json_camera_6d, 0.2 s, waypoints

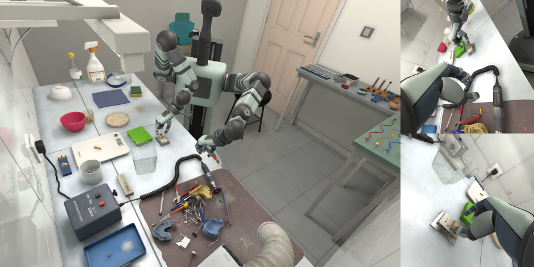R -190 -6 1051, -22 80 56, -80 18 -57, 19, tips 13 18 105, 13 63 105, 5 36 62, -8 34 56. L 21 81 885, -12 77 63, 86 39 -32, 24, tips 12 -21 105, 20 -58 105, 5 -58 105, -8 -34 55. Base. Camera 728, 11 -77 -62
{"right": {"position": [-0.190, -0.006, 1.051], "rotation": [0.558, 0.571, -0.603, -0.801, 0.180, -0.571], "gripper": 0.019, "thumb": [0.013, 0.018, 0.105], "index": [0.013, 0.063, 0.105], "middle": [0.005, 0.036, 0.062], "ring": [-0.008, 0.034, 0.056]}, "left": {"position": [0.021, 0.081, 0.885], "rotation": [0.490, -0.504, 0.711, 0.864, 0.389, -0.320], "gripper": 0.024, "thumb": [0.012, -0.021, 0.105], "index": [0.020, -0.058, 0.105], "middle": [0.005, -0.058, 0.105], "ring": [-0.008, -0.034, 0.055]}, "base": [0.000, 0.000, 0.000]}

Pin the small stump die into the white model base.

{"right": {"position": [-0.221, -0.016, 1.026], "rotation": [0.569, 0.564, -0.599, -0.794, 0.186, -0.579], "gripper": 0.019, "thumb": [0.013, 0.018, 0.105], "index": [0.013, 0.062, 0.105], "middle": [0.005, 0.036, 0.062], "ring": [-0.008, 0.034, 0.055]}, "left": {"position": [0.020, 0.081, 0.885], "rotation": [0.490, -0.505, 0.711, 0.864, 0.388, -0.321], "gripper": 0.024, "thumb": [0.012, -0.021, 0.105], "index": [0.020, -0.058, 0.105], "middle": [0.005, -0.058, 0.105], "ring": [-0.008, -0.034, 0.055]}, "base": [0.000, 0.000, 0.000]}
